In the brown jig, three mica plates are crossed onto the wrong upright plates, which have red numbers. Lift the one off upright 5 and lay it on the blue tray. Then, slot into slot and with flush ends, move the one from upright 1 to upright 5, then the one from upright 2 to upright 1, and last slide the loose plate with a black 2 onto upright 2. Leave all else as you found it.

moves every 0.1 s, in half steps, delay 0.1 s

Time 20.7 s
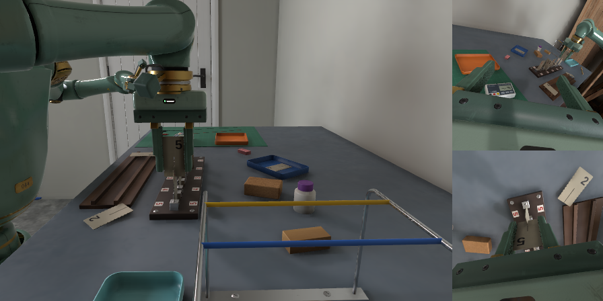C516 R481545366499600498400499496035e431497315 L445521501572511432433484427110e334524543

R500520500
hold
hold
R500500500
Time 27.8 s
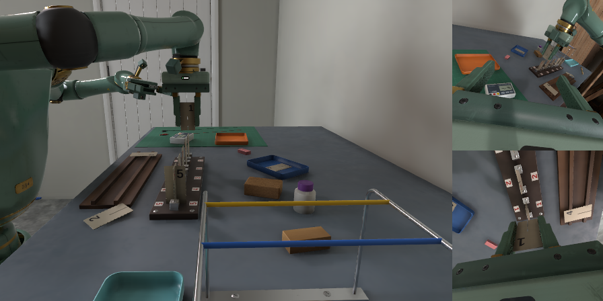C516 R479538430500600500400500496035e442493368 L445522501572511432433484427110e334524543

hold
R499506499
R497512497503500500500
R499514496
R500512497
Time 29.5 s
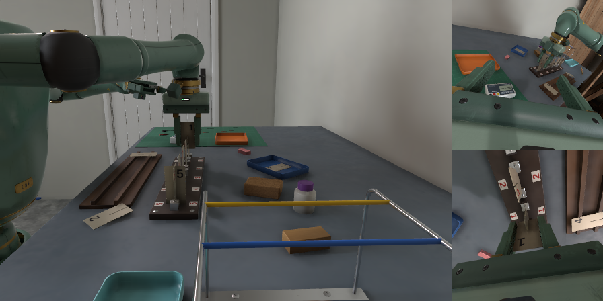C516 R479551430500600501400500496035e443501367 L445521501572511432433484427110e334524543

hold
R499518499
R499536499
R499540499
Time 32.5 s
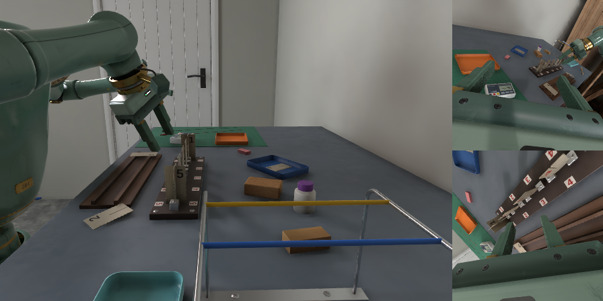C516 R469542398529588539467547418045e428508310 L445521501572511432433484427110e334524543

R473520419499448455500
R474520421499450452500
R475520425497452449500
R478520431495454447500
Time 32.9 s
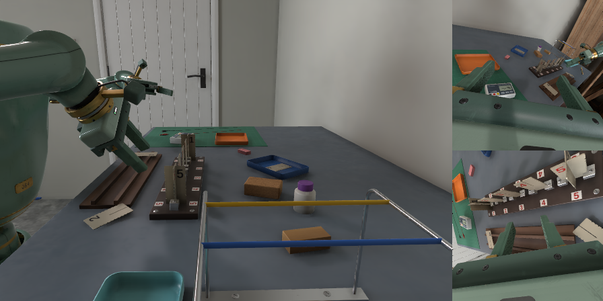C516 R463546381539576552517550415045e405512290 L445521501572511432433484427110e334524543

R480518440493456444500
R481516447493458444500
R486514455491462443500
R490512466493468444500
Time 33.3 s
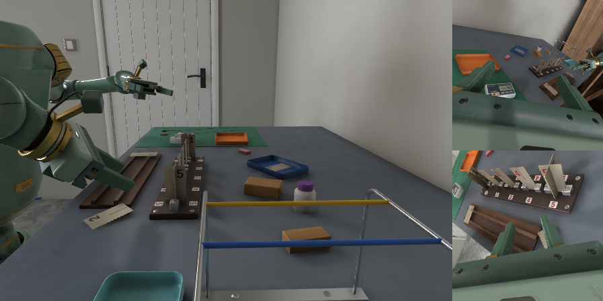C516 R459550368547561564560531426045e382509281 L445521501572511432433484427110e334524543

R494510478494476454500
R496506487494484467500
R499504493495490483500
hold
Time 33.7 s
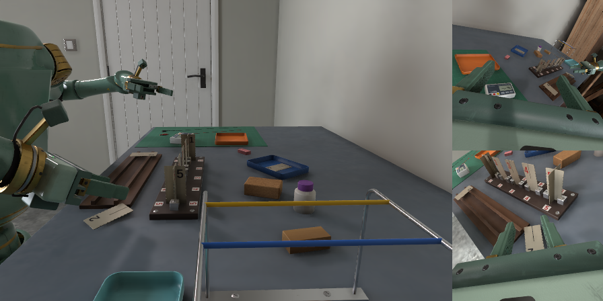C516 R457552363552548570578506438045e374507279 L445521501572511432433484427110e334524543

hold
hold
hold
R496508496499506499500
R492518494500512497500
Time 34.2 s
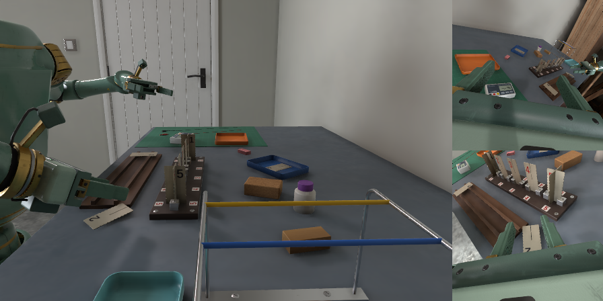C516 R457553362553547571580501440045e374507279 L445521501572511432433484427110e334524543

R490530495500510497500
R494536497501506499500
R496534498500504500500
R497522500
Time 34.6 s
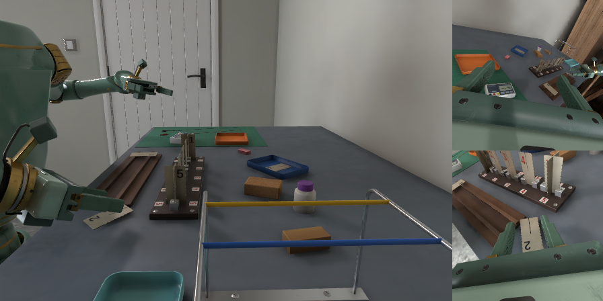C516 R456559361558546567576500435045e373507279 L445521501572511432433484427110e334524543

R499510499
hold
R500500500
hold
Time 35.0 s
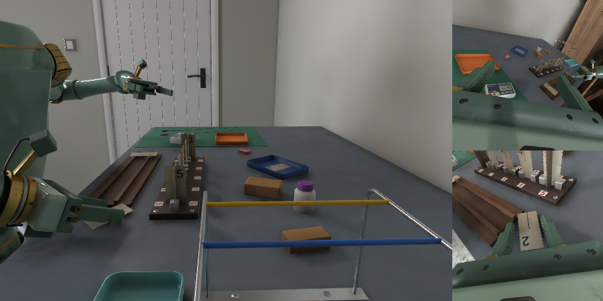C516 R456562361559546567575500434045e373509279 L445521501572511432433484427110e334524543

R500500500500500500460
R500500500500500500460
R500498500500500500460
R500498500500500500490
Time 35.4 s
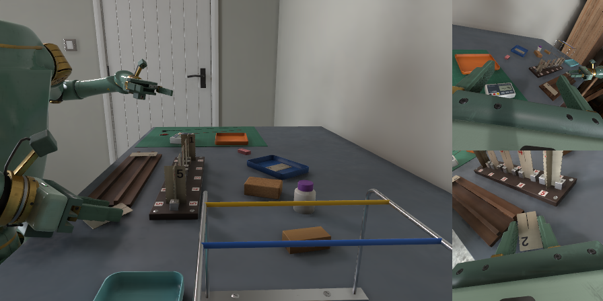C516 R456562361559546567575500434035e374509279 L445521501572511432433484427110e334524543

R500498500500500500490
R497500500500500500490
hold
hold
R500498500
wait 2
R500500500
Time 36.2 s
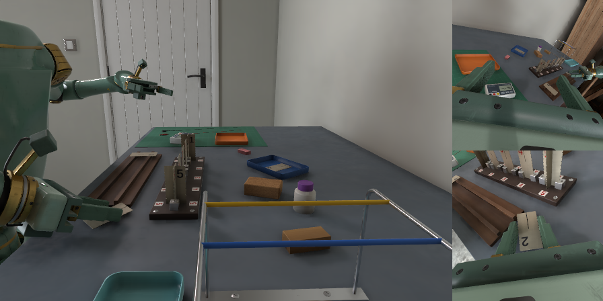C516 R456562361559546567575500434035e373509279 L445521501572511432433484427110e334524543

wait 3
R500490500
R500478500
R499464501
R500454503501500501500
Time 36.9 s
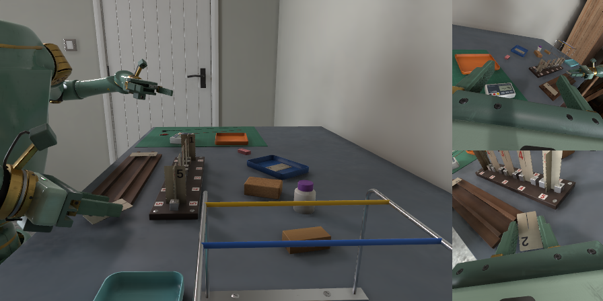C516 R456559361559546567575500434035e373508279 L445521501572511432433484427110e334524543

R505442512508506517500
R510436526517512536500
R514442536523518549500
R515454540524524556500e556510511
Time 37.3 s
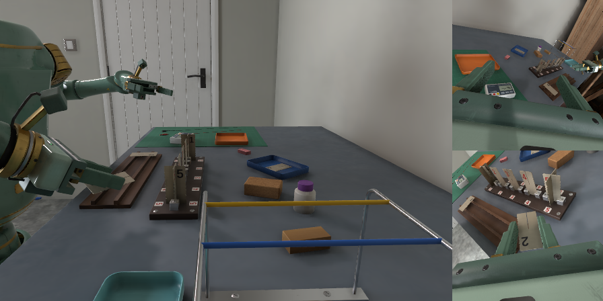C516 R457547364554551567569519430035e374506279 L445521501572511432433484427110e334524543

R519460545523528560500e571510516
R525460551523528560500e584510524
R526464558520530560500
R527466559517532560500
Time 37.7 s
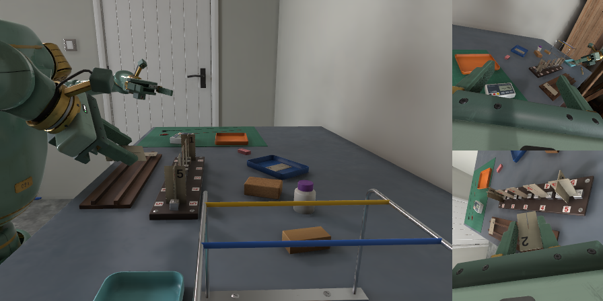C516 R461539373544560567542552426035e388508282 L445521501572511432433484427110e334524543

R527466562514534560500
R528468564514536560500
R530472565513538559500
R528476564510538559500
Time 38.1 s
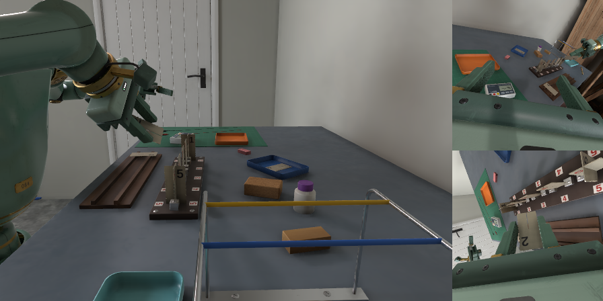C516 R468532388529571564489569429035e409509293 L445521501572511432433484427110e334524543

R527482562507538558500
R528486561504540558500
R526490558502542555500
R522494553499544555500
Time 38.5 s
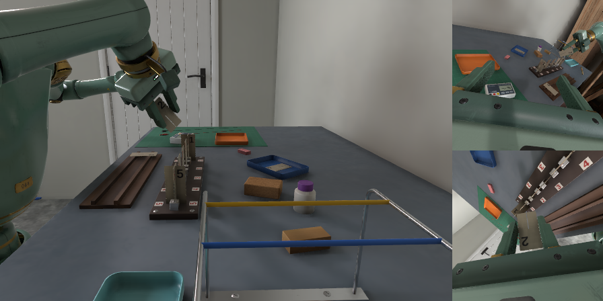C516 R474528401515578561442557442035e425506307 L445521501572511432433484427110e334524543

R521500546498544554500
R518504540496544552500
R513512532493544552500
R509516524492542548500
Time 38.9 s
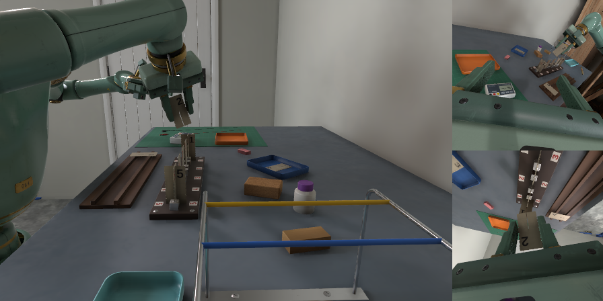C516 R478529410503583556412529462035e435503322 L445521501572511432433484427110e334524543

R505522517493534536500
R501524510493524525500
R501516504
R500506500500502503500
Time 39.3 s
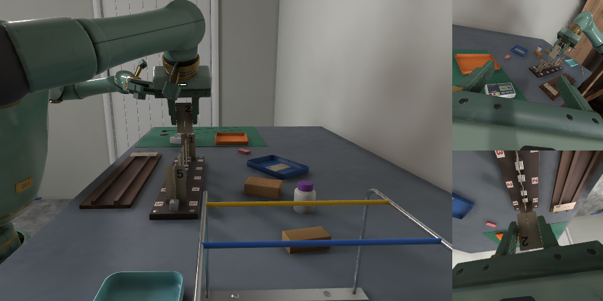C516 R479533414493585552401500487035e439503330 L445521501572511432433484427110e334524543

R499500499
R499498499500500500500
R500500500
R500508500499500501500
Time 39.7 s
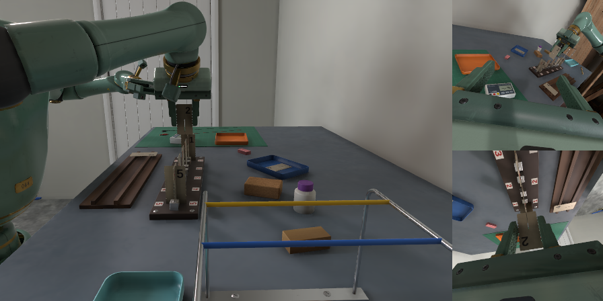C516 R480534414493585552401500487035e439503331 L445521501572511432433484427110e334524543

R500518500
R500520500
R499516499
hold
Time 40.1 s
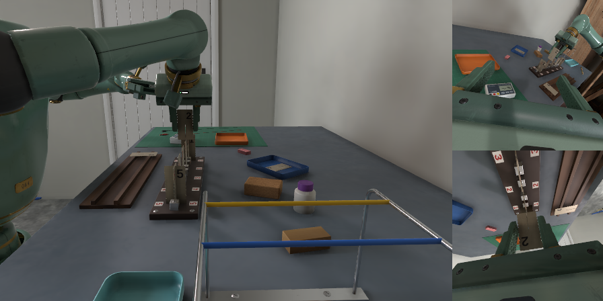C516 R480537414492586551401499487035e439504331 L445521501572511432433484427110e334524543

hold
R499500501
hold
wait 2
R499512499
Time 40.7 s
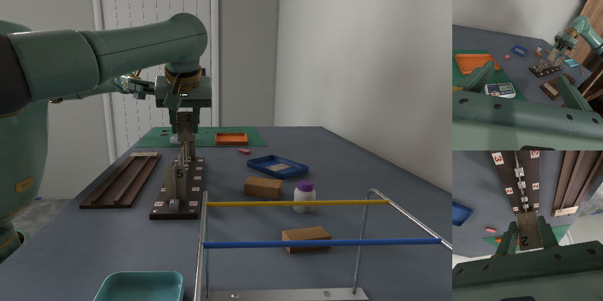C516 R480538414492586551401499487035e439505331 L445521501572511432433484427110e334524543

R500526497
R499532496
R499530496
R499524499
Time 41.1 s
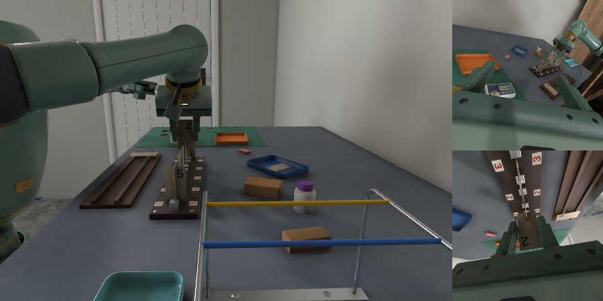C516 R480543413492586551401499487035e438508330 L445521501572511432433484427110e334524543

R500518500
R499510499
R499504499
hold
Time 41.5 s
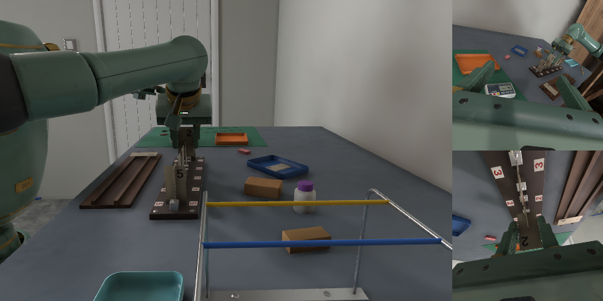C516 R480547413492586551401499487035e438510330 L445522501572511432433484427110e334524543

hold
R499520499
R499538499
R499538499
R499528499
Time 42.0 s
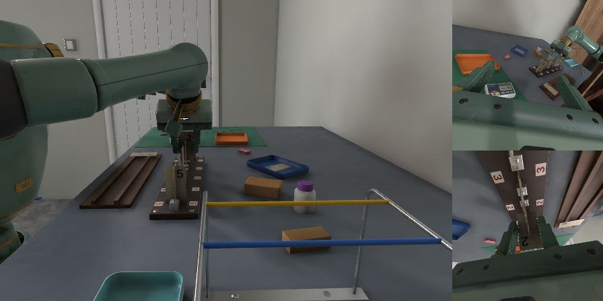C516 R480550413492586551401499487035e437512330 L445521501572511432433484427110e334524543

R499514499
R499504499499498501517
hold
hold
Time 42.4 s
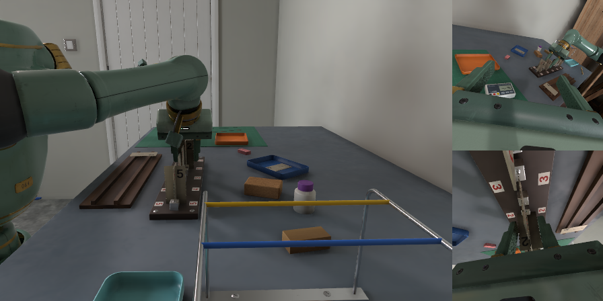C516 R480555413492585551401499486037e437514330 L445521501572511432433484427110e334524543

hold
hold
hold
R500476500
R499448501
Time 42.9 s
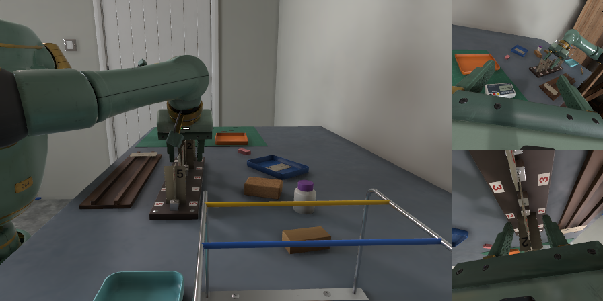C516 R480554413491586551401498486052e437514330 L445521501572511432433484427110e334524543

R499422501
R494410497
R475410485
R450418472
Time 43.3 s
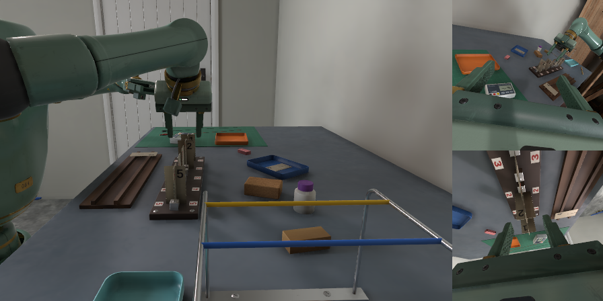C516 R479540413491586551401498486052e438506330 L445521501572511432433484427110e334524543

R428436460500500500500
R416454452
R413466449
R419470452e460486436
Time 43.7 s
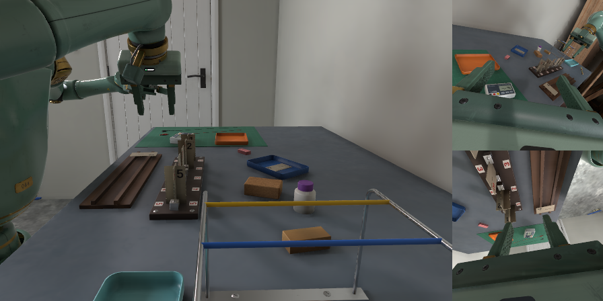C516 R466526405492586551401499487052e433501319 L445521501572511432433484427110e334524543

R435476464e468488453
R454484477
R476492489
R490498495
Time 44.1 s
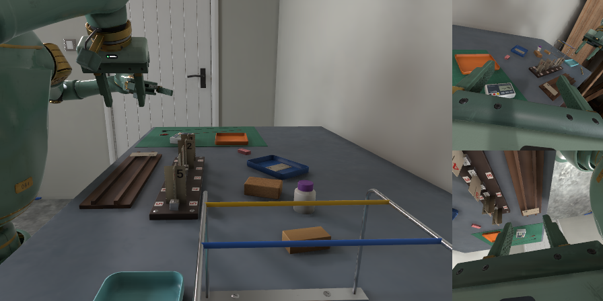C516 R453521398492586551401499487052e427499308 L445521501572511432433484427110e334524543

hold
hold
hold
hold
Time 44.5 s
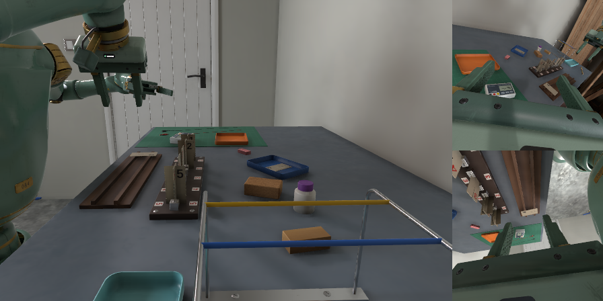C516 R451521397492586551401498486052e426499308 L445521501572511432433484427110e334524543

hold
hold
hold
hold
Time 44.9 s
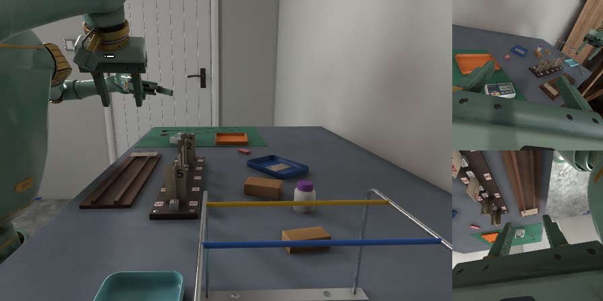C516 R451521397491586551401498486052e426499308 L445521501572511432433484427110e334524543

done
